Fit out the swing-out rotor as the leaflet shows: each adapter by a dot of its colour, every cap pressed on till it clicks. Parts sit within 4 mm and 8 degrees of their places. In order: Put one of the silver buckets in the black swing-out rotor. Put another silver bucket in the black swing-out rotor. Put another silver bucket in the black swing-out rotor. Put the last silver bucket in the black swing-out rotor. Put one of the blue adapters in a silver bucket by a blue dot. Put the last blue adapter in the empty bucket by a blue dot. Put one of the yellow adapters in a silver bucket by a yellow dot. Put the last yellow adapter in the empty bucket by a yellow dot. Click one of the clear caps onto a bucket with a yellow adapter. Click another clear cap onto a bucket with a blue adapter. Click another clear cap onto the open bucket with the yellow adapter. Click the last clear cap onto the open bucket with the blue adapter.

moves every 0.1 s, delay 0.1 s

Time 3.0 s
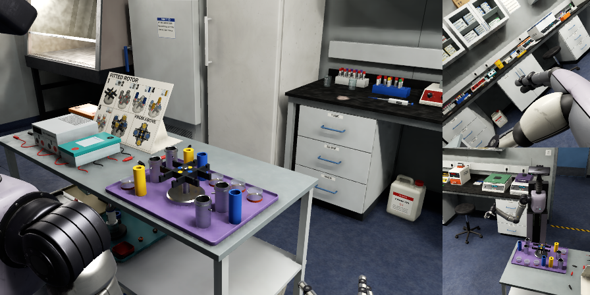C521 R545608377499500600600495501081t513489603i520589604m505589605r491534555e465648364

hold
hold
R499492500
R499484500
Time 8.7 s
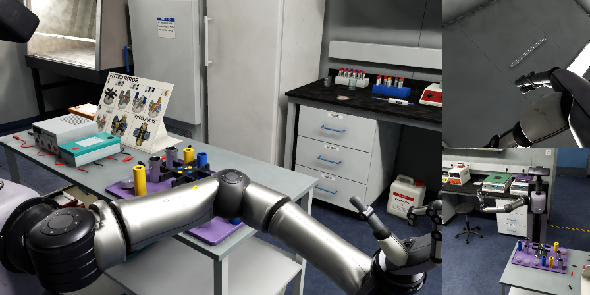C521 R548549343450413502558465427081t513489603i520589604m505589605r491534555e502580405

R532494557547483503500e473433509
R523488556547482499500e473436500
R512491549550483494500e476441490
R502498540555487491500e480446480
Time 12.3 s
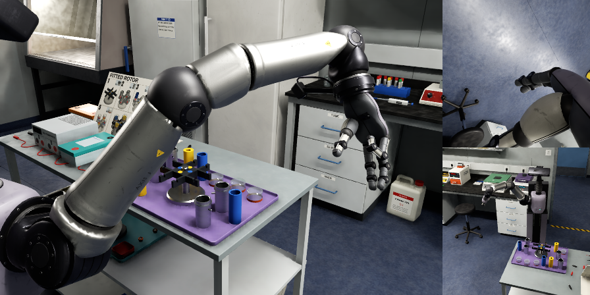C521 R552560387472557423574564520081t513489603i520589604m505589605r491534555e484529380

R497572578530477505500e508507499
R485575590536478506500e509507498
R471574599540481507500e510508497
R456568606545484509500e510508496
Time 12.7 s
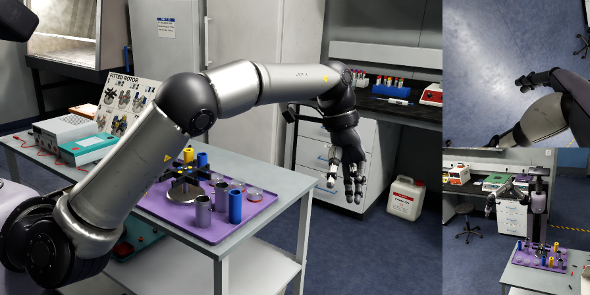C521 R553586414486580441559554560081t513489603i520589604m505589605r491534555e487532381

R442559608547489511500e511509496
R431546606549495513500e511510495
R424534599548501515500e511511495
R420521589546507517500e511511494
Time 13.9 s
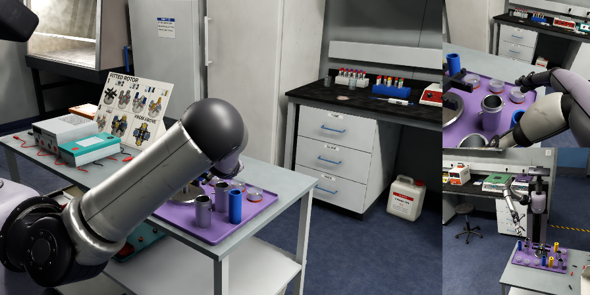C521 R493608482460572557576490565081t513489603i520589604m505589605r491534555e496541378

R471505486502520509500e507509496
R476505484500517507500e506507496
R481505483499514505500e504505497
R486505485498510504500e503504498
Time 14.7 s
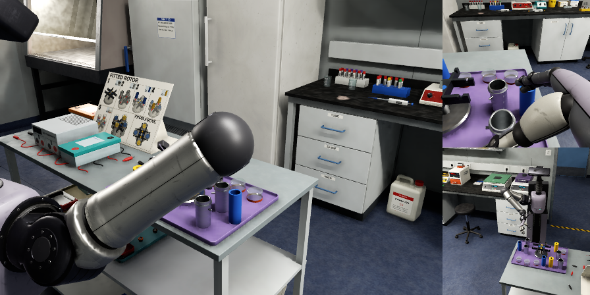C521 R482610475470566569592500540081t513489603i520589604m505589605r491534555e498544376

hold
hold
hold
R503507510500498500500t500506501i500492501m500493500
R507515520500495500500t500512501m500488500
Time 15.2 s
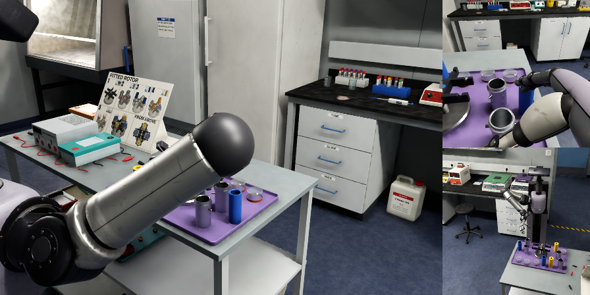C521 R482610474471566569592500539081t513489603i520589604m505589605r491534555e498544376

R510526526499493500500t500508501i500494500m500489500
R510534526499493500500t500505500i500495500m500495500
R507539520500495500500t500504500i500498500
R504539513t500516501i500493501m500494500r500500498
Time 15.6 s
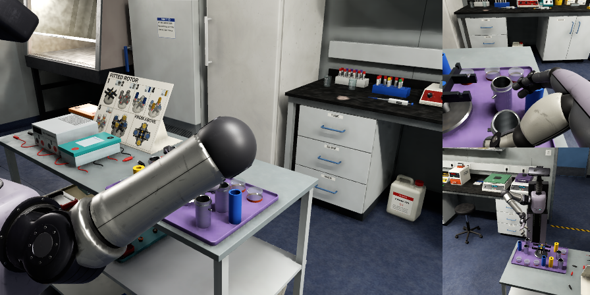C521 R485618482466567566589500545066t513500605i520579605m505578605r491534555e501550385

R502534507t500506500i500493500m500492500r500501500
R501526503t500510500i500489500m500488500r500500501
R500516501t500507499i500490499m500489500r500500501
Rt500504500i500497500m500499500
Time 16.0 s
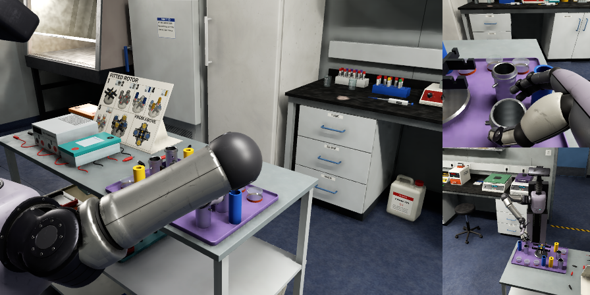C521 R486628484465566566588500547048t513510605i520571606m505570605r491534555e503557388

R499503500t500514498i500496500m500493498r500500499
Rt501529493i499489499m500487496r500500497
Rt502537487i498482496m500481494
Rt502535488r500500498
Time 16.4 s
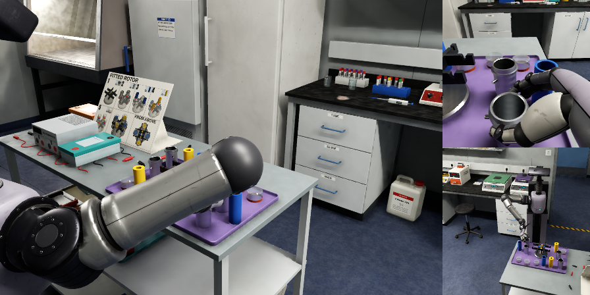C521 R486630484465566566588500547041t514514605i521567605m505567605r492534554e503558389

Rt502538485i497477494m499476492r500500498
Rr500500498
R499500500t502534488i498481496m500479494r500500498
R499495500t502530491i498485497m501483495r500500498
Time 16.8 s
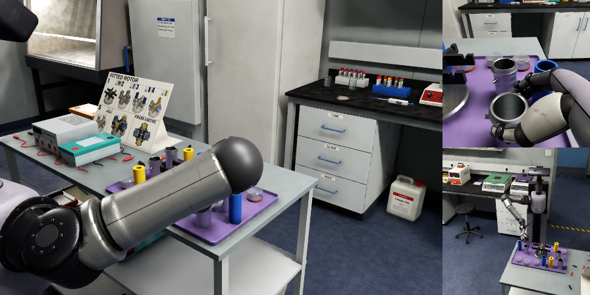C521 R486630484465566566588500547039t513514605i520565605m504566605r492534551e503558389

R498487501t501525493i498488498m501486496r500500498
R495474505500499500500t500519496i498491499m500489497r500501498
R490461510t500511498i499495499m500493498r500501498
R482453517500498499500m500493499
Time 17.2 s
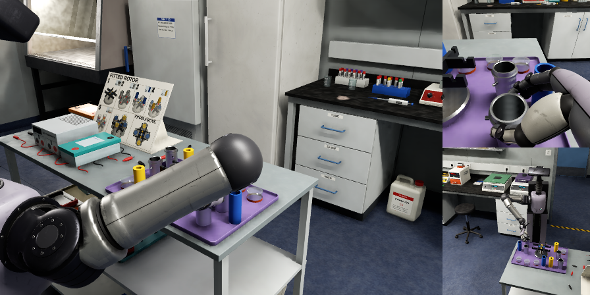C521 R485626485465566566588500547041t512513605i520565605m505566605r492534549e501553388

R475450524500498499500t501515498i499493499m500491498r500501499
R469452530500498499500t502523495i499490499m500488497
R465456535501497500500t503535489i498483497m500482494e467470524
R461461538501497500500t504541485i498480495m500478492e466476528
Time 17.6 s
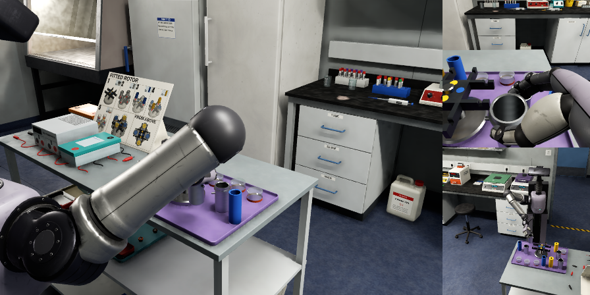C521 R478611493464567565587500549040t512512604i520565605m505566605r491536547e492542394

R459468540501497500500i498479494
R460476539501497500500t505539486i498480495
R463485536501497499500t505535488i497483496m500481494
R470495528t504529492i497487498m500484496r500501499
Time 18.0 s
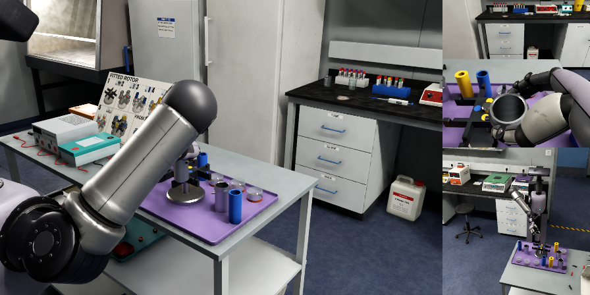C521 R467602503462566565586499551039t512513605i521564605m505565605r491536547e484537401

R478504520501498500500t503523495i498490498m500487497
R487506511t502519497i498491499m500489498
Rt502516498i498493499m500490498
Rt502514498m500491498
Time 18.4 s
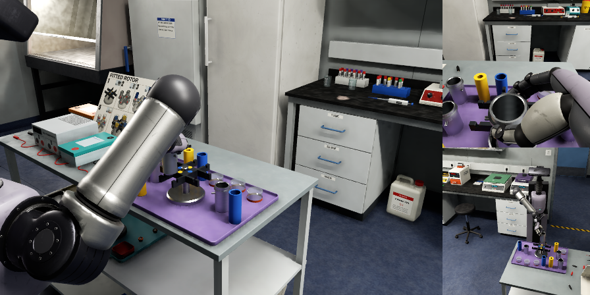C521 R459602511461566564585499553041t513512605i520565605m505566606r491537546e478538409

R498499500t502516497i499493499
Rt502523495i499490498m500488496r500500501
Rt502532491i498485497m500484495
R499500500t503539487i498481496m500480493
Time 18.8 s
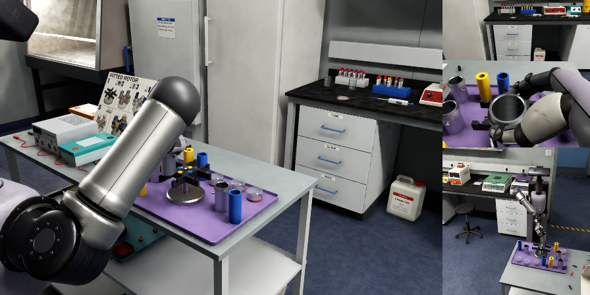C521 R459602512460565564585499553041t513512605i520565605m505565606r491537547e478539409

R500503500t503539486
R501506500501501501500t503538487i498482496
R501509500t503534489i498484496m499483494
R501512499t503528492i498487497m500485495r500500499
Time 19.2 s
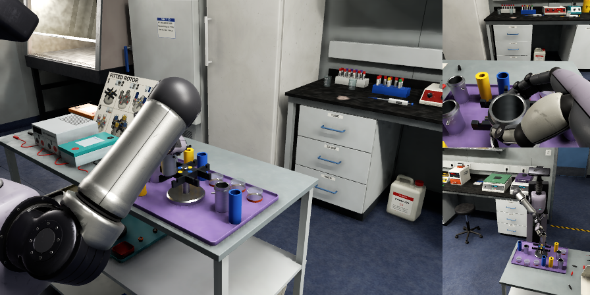C521 R459603512460565565585499553039t513513605i520564605m505565606r491537547e479539410

R500516499t502522495i498490498m500488497
R500520499t501517497i498492499m500490498
R499525500t501515498i499494499m500492498
R499529500t501514498
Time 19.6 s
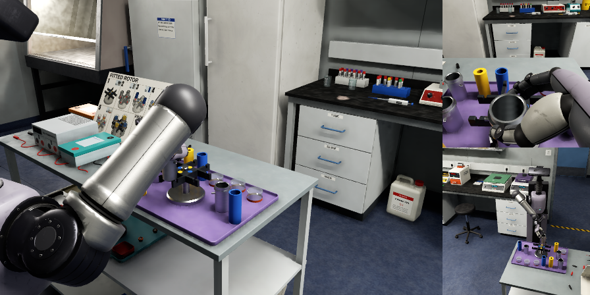C521 R459609512460564565585499553041t513512605i520565605m505565606r491537546e481544412

R499529500t501519497i499492499m501491498
R499526499t502527494i498489498m500487496r500500501
R499520499t503536488i498483496m500482494
R499515499t503537488
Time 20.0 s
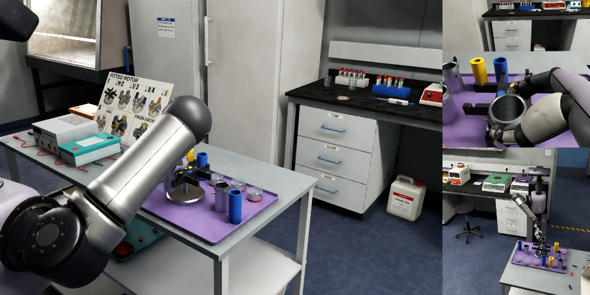C521 R460618512460564565585499553040t513512605i520565605m505565606r491537547e483550415

R499511499
R499508500t503534489
R499506500t502530492i498485497m500484495
Rt502525494i498488498m500486496r500500499
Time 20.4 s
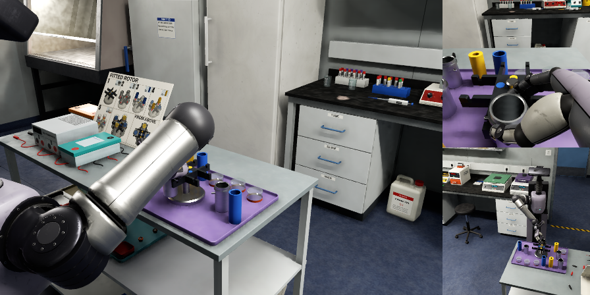C521 R459621512460564565585499553040t513513605i520564605m505565606r491537547e484552416

Rt501521496i498490499m500488497
Rt501518497i499492499m501490498
Rt501516498i499493499m501491498
hold
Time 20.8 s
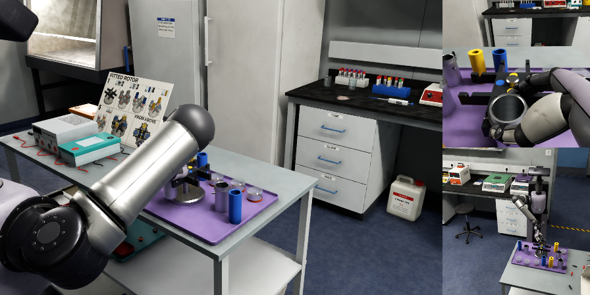C521 R459622512460564565585499553041t513512605i520564606m505565606r491537546e484553416

Rt501515498i499494499m500493498
Rt500505500i500498500m500498500
Rt500499500i500501500m500501500
Rt500498500i500502500m500502500
Rt500497500i500504500m500504500
Rt500497500i500505500m500504500
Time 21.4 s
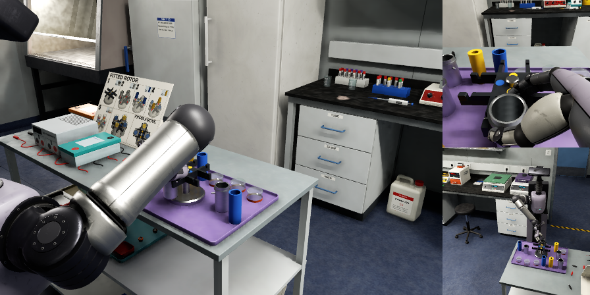C521 R460622512460564565585499553045t513509605i520566606m505567606r491537546e484553416

Rt500495500i499507500m500506500r500499504
Rt500497500i499504500
R499498499t500497500i500505500m500507499r500499504
R501490499500499500500t500497500i500504500m500509499r500499504
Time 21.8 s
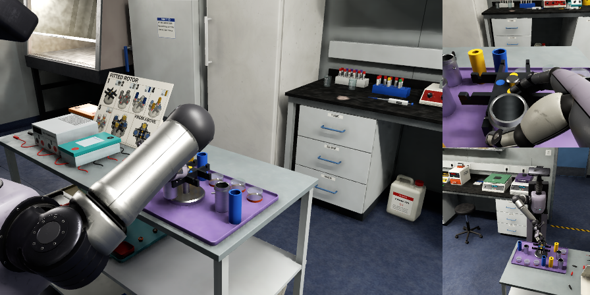C521 R459622512460564565585499553055t513504605i520573606m505571606r492535550e484552416

R506481498500498500500m500509499r500499504
R521477493500495500500m501509499r500499504
R537479487500490500500m501500500
R554486482500486501500m500497501
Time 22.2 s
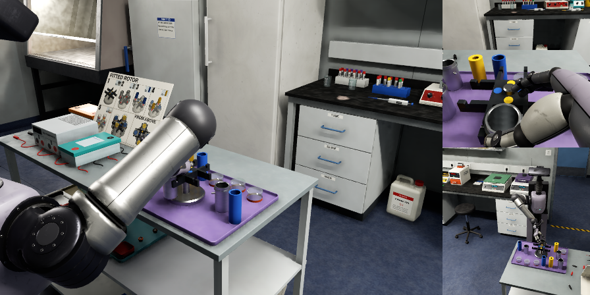C521 R463618511458564564583499555064t513502605i520576606m505580605r492534555e485550413

R565493478500483501500
R571499476500482501500
R572504474500481500500
R571508474500481500500
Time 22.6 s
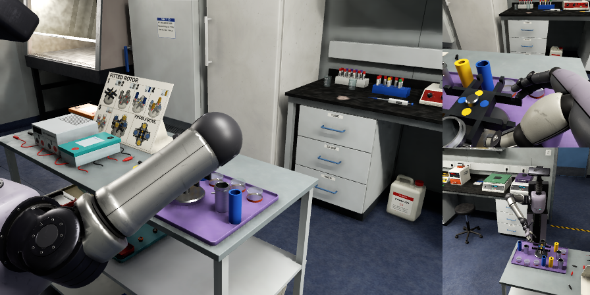C521 R485615503445564554570500571062t513502605i520576606m505577606r492534555e498553397

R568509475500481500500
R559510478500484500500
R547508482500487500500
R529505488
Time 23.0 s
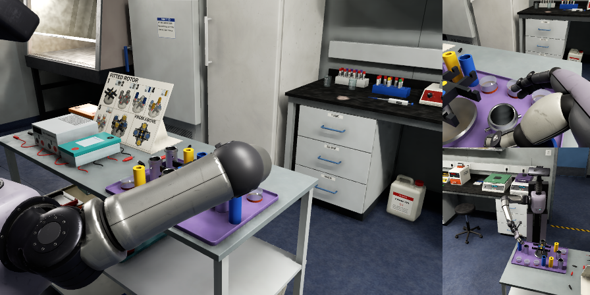C521 R505618496436564543556500583062t513502605i520576606m505577606r492534555e505563391

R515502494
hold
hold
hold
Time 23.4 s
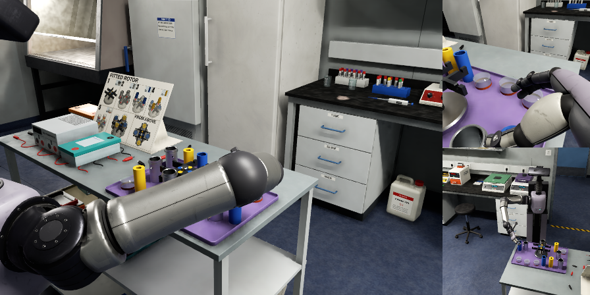C521 R509619495435564541553500585062t513502605i520576606m505577606r492534555e505565390

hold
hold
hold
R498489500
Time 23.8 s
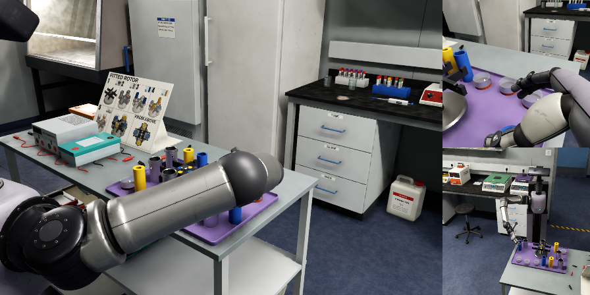C521 R509619495435563541553500585062t513502605i520576606m505577606r492534555e505565390

R498479500
R498467499
R498461499
R499462499
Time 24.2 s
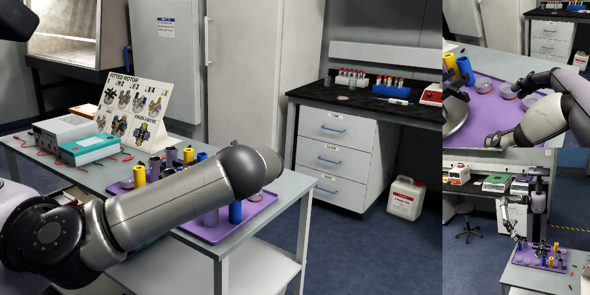C521 R509611495435563541553500585062t513502605i520576606m505577606r492534555e504560390

R499468500
R499478500
hold
hold
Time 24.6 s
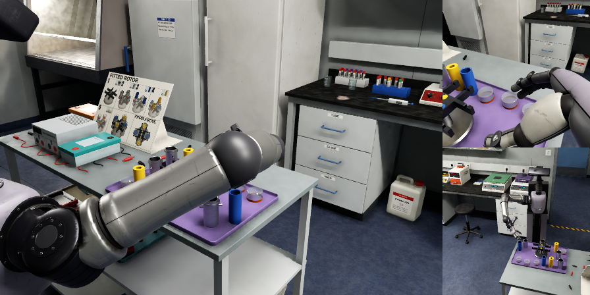C521 R509603495435564541553500585062t513502605i520576606m505577606r492534555e502555389

hold
hold
hold
B501506498
B504516494
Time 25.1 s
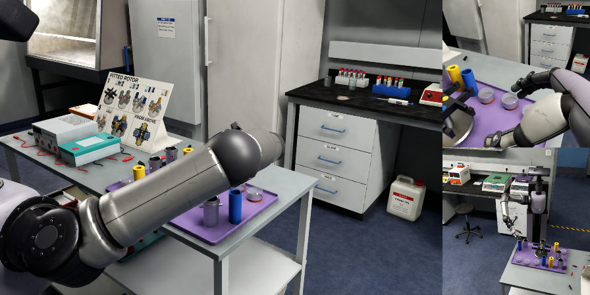C521 R509603495435563541553500585062t513502605i520576606m505577606r492534555e502555389

B507527489
B510537486
B512547482
B514554479
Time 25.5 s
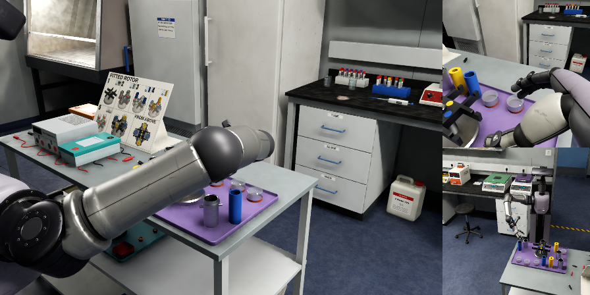C521 R503603499436563544556500583062t513502605i520576606m505577606r492534555e495555393

B516560477
B517564476
B517566475
B517565474
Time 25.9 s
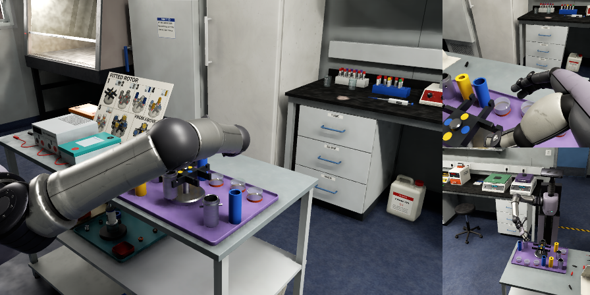C521 R492603510439564548562500579062t513502605i520576606m505577606r492534555e477555404

B517563475
B515559477
B513552480
B511544483
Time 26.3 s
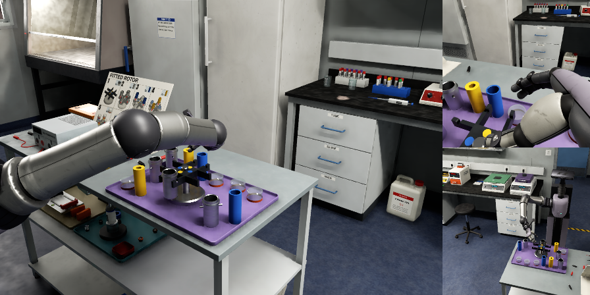C521 R481603521443564552567500574062t513502605i520576606m505577606r492534555e459555417

B509535487
B506525490
B504513495
hold
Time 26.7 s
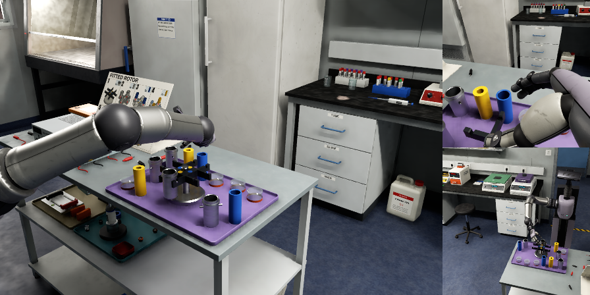C521 R476603527445564554570500571062t513502605i520576606m505577606r492534555e448555425

hold
hold
hold
hold
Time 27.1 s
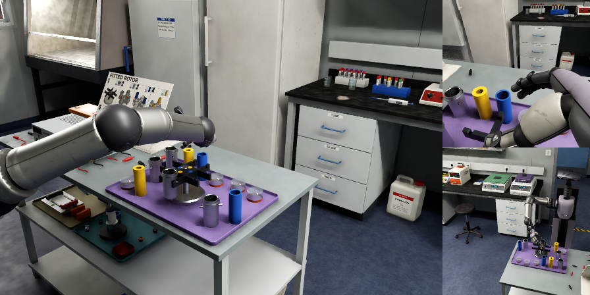C521 R477603527445563554570500571062t513502605i520576606m505577606r492534555e448555425

hold
hold
R493498506500506500500
R486498513500512500500
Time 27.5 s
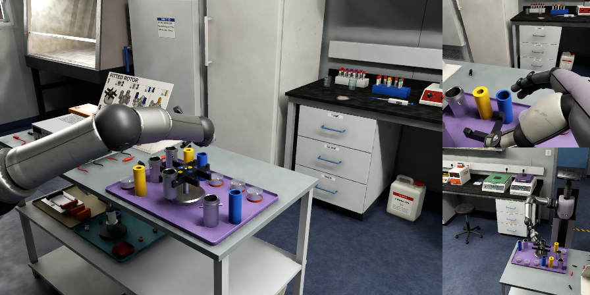C521 R476603528445563555571500571062t513502605i520576606m505577606r492534555e448555425

R479501520500518500500
R475504523501521500500
R473508524501524500500
R473510525501525501500
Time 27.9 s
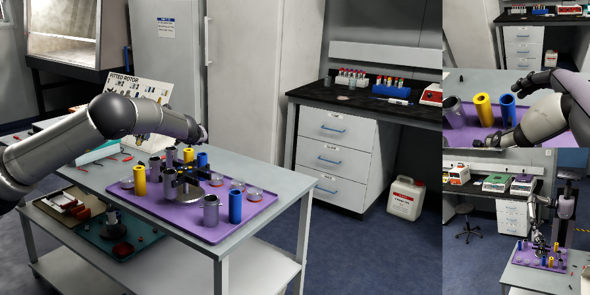C521 R470604535458563565584500554062t513502605i520576606m505577606r492534555e444548429

R472511526501525500500
R472512526501525500500
R472513526501525500500
R473513526501525500500
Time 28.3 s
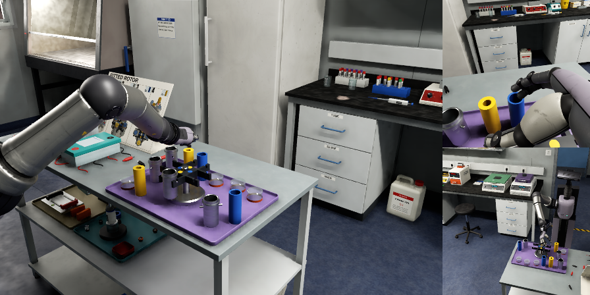C521 R463607542474562574594500533062t513502605i520576606m505577606r492534555e439543438

R472514526501525500500
R472514527500525500500
R471514527500525500500
R471514528501525499500
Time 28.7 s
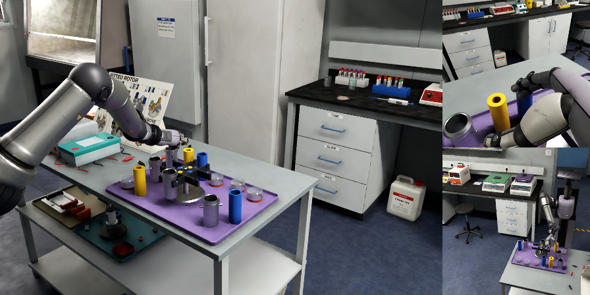C521 R456612551495561579600500506062t513502605i520576606m505577606r492534555e428541454

R471515527501525499500
R471515527501525499500
R472515526501524500500
R474514524501522500500
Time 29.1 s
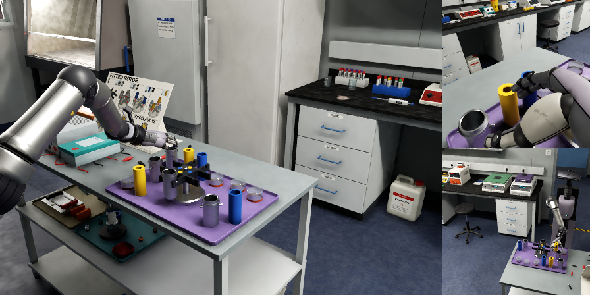C521 R447617560519560577597499476062t513502605i520576606m505577606r492534555e412547473

R480510517500516501500
R488506509
hold
hold
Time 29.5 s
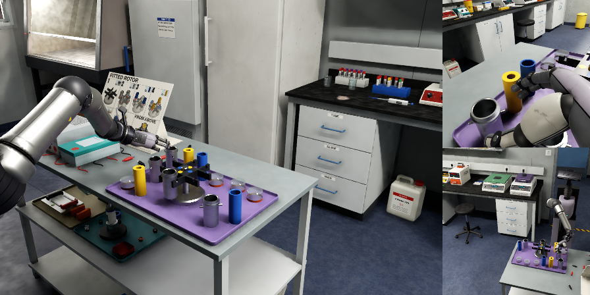C521 R443620565529561574593500463062t513502605i520576606m505577606r492534555e408553479

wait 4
R500498499
hold
hold
R500499499
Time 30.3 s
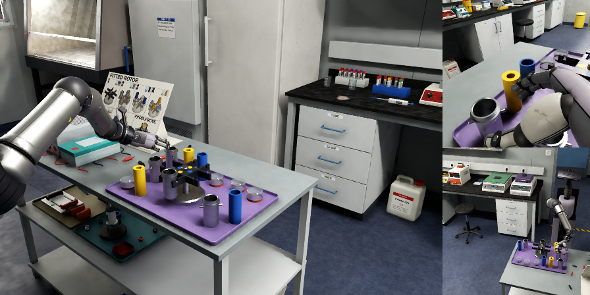C521 R443620565529561574593500463062t513502605i520576606m505577606r492534555e408553479

hold
hold
R507500509
R514501519
R520505527
